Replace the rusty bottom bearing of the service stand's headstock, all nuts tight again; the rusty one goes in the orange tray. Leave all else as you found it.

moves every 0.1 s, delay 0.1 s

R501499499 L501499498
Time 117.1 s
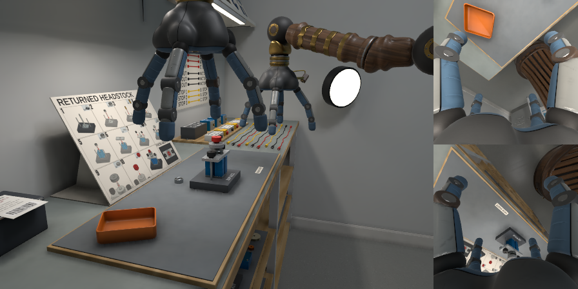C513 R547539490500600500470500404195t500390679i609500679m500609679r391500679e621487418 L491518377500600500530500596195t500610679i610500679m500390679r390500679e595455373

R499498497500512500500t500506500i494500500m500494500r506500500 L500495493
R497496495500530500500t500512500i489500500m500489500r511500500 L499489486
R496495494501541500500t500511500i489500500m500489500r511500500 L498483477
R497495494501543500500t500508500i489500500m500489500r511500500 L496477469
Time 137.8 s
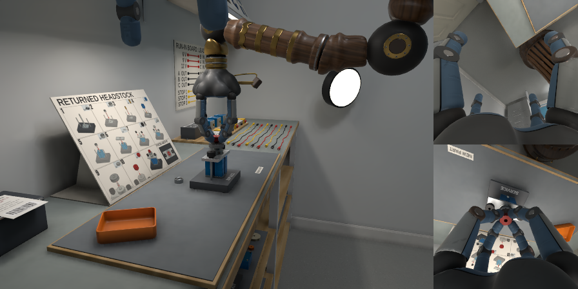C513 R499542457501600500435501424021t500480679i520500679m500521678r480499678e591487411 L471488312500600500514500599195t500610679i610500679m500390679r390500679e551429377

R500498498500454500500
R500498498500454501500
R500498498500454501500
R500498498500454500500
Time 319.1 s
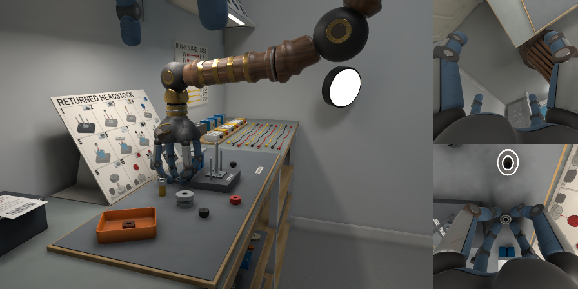C513 R472573459500600500451500587034t500473679i527500679m500527679r473500679e565479418 L471488312500600500514500599195t500610679i610500679m500390679r390500679e551429377

Rt500505500i495500500m500495500r505500500
Rt500505500i495500500m500494500r505500500
Rt500504500i495500500m500494500r505500500
Rt500499500i494500500m500493499r503500500
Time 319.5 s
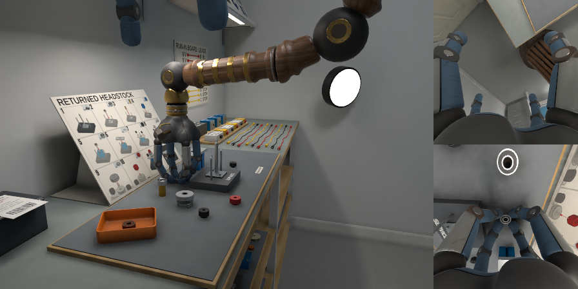C513 R472573459500600500451500587024t500479679i522500679m500522680r478500679e565480418 L471488312500600500514500599195t500610679i610500679m500390679r390500679e551429377

Rt500502499i496500498m500495497r504500498
Rt500506497i492500495m500491495r509500495
Rt500509496i488500493m500488493r513500493
Ri488500493r513500493
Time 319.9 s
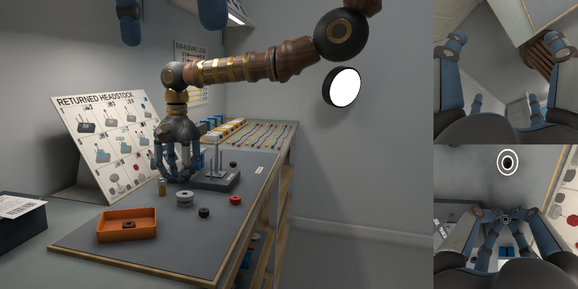C513 R472573459500600500451500587021t500479679i520500679m500520679r479500679e565480418 L471488312500600500514500599195t500610679i610500679m500390679r390500679e551429377

R501494499t500508496
R501484499
R502472499500498500500
R505462498500496500500
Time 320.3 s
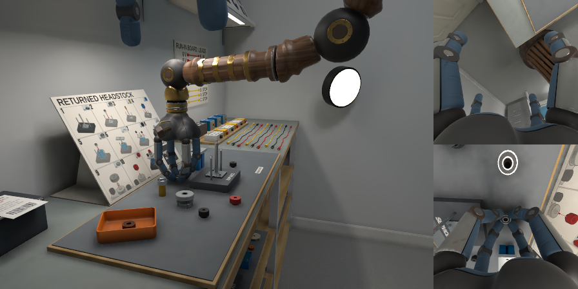C513 R472570459500600500451500587020t500480679i520500679m500520679r480500679e566480417 L471488312500600500514500599195t500610679i610500679m500390679r390500679e551429377

R512458498500494500500
R521458498500492500500
R528459497499491499500
R532460496499491499500
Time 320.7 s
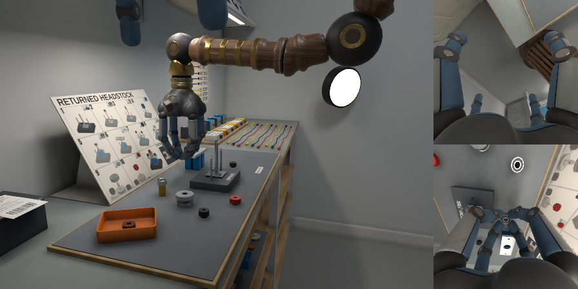C513 R477552458499600500443499582020t500480679i520500679m500520679r480500679e573482416 L471488312500600500514500599195t500610679i610500679m500390679r390500679e551429377

R533465496500491499500
R533472497500491499500
R531482497500492499500
R527494497500492498500
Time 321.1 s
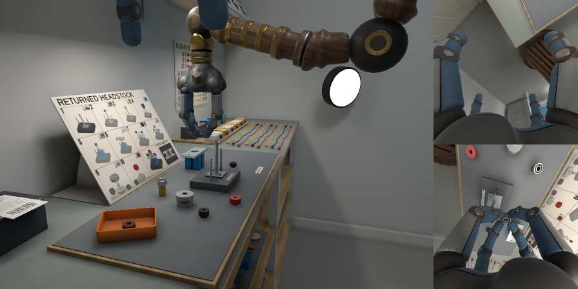C513 R491537457499600500432499574020t500480679i520500679m500520679r480500679e584485413 L471488312500600500514500599195t500610679i610500679m500390679r390500679e551429377

R519503497500492498500
R510508498499494499500
R504508499
R501503499500499500500i489499494r512499493
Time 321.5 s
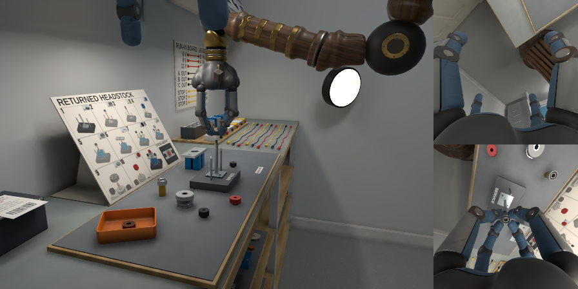C513 R499537457500600499425500566020t500480679i520500679m500520679r480500679e591487411 L471488312500600500514500599195t500610679i610500679m500390679r390500679e551429377

hold
hold
hold
hold
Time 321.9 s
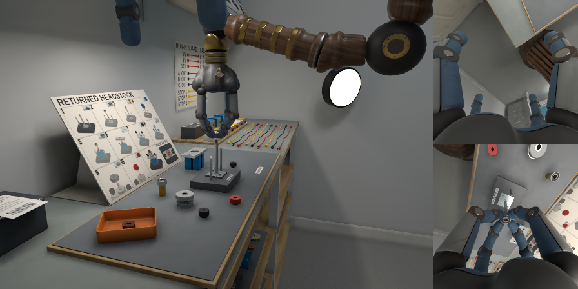C513 R499538457500600499424500565020t500480679i520500679m500520679r480500679e591487411 L471488312500600500514500599195t500610679i610500679m500390679r390500679e551429377

hold
hold
R501499499
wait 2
R501500499
R501502499
R501505499
R501508499
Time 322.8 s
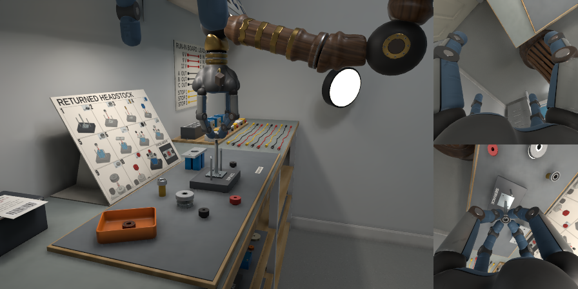C513 R499539457500600499424500565020t500480679i520500679m500519679r480500679e591487411 L471488312500600500514500599195t500610679i610500679m500390679r390500679e551429377

R501508499
R501507499
R501504499
hold
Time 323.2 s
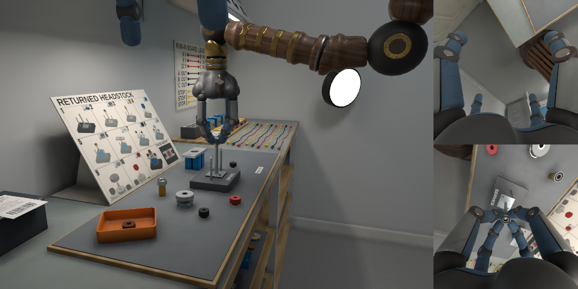C513 R499542457500600499424501565020t500480679i520500679m500519679r480500679e592487411 L471488312500600500514500599195t500610679i610500679m500390679r390500679e551429377

hold
R501504498
R501511498
R501517499
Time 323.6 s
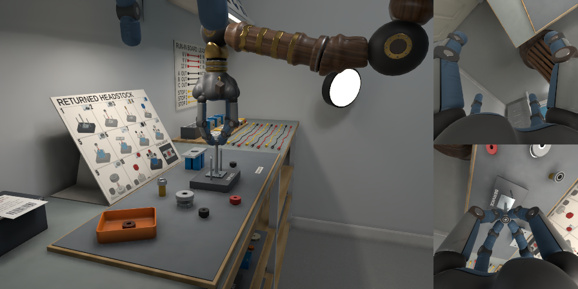C513 R499544457500600499424501565020t500480679i520500679m500519679r480500679e592487411 L471488312500600500514500599195t500610679i610500679m500390679r390500679e551429377

R501521499
R501524499
R501525499
R501523499
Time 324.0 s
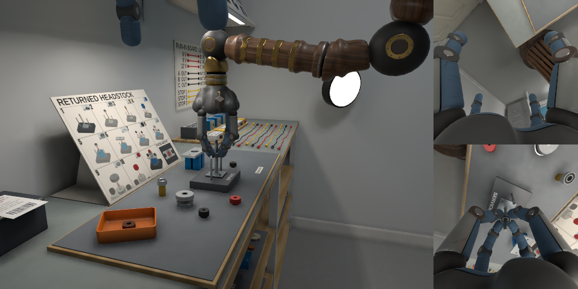C513 R499552457500600499424501565020t500480679i520500679m500519679r480500679e592487411 L471488312500600500514500599195t500610679i610500679m500390679r390500679e551429377

R501520499
R501515499t500509495i488499494m499489494r511499494
R501509499
R501504498
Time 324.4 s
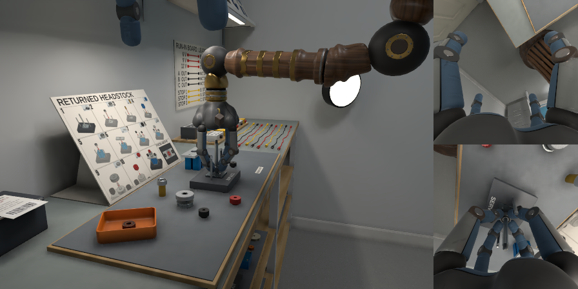C513 R499563457500600499424501565020t500480679i520499679m500519679r480500679e592487411 L471488312500600500514500599195t500610679i610500679m500390679r390500679e551429377

hold
R501499499
hold
Rt500506497i491499496m499492496r509499496
Rt500502499i497500499m500497499r503500499
Rt500499500i501500500m500501500r499500500
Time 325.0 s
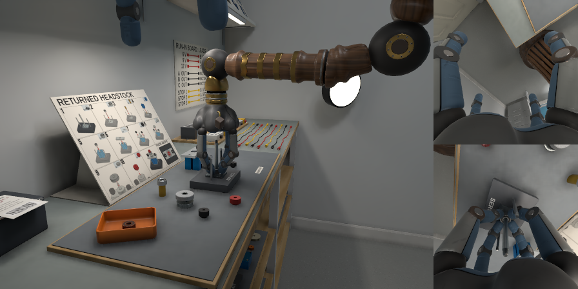C513 R499564457500600499424500565021t500479679i520500679m500520679r479500679e593487411 L471488312500600500514500599195t500610679i610500679m500390679r390500679e551429377

Rt500499500m500501500r499500500
Rt500498500i502500500m500502500r498500500
Rt500498500i502500500m500502500r498500500
Rt500495500i506500500m500506500r495500500
Rm499507500
Rm499505500
Ri501500500m500502500
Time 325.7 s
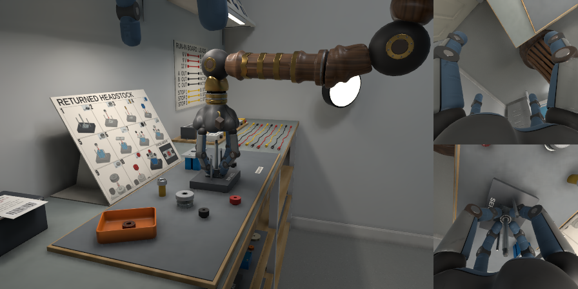C513 R499565457500600499424500565033t500474679i526500679m500526679r474500679e593487411 L471488312500600500514500599195t500610679i610500679m500390679r390500679e551429377

R501497499
R501488499m500499500
R501478499
R501466498
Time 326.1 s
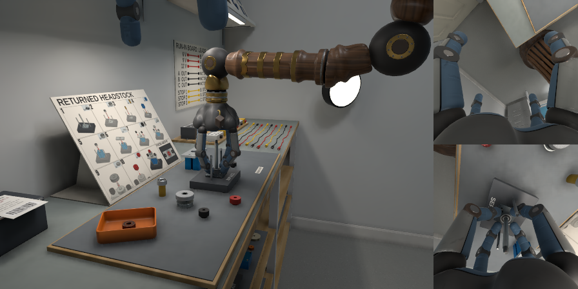C513 R499564457500600499424500565035t500473679i527500679m500528679r473500679e593487411 L471488312500600500514500599195t500610679i610500679m500390679r390500679e551429377

R501456499
R501451499
R499452498500501499500
R488464491500505499500
